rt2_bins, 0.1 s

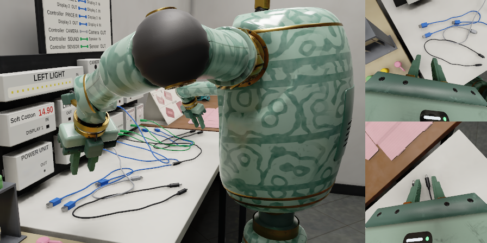R 481 -576 41, -16 -48 -86, -95 31 0, 28. L 366 354 153, 45 -26 -86, -50 -87 0, 28. Base. Camera -165 936 425, 43 -88 -22, -90 -44 0

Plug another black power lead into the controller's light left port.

0 128 129 127 128 127 129 191 128 128 128 128 128 128 191 128 128 128
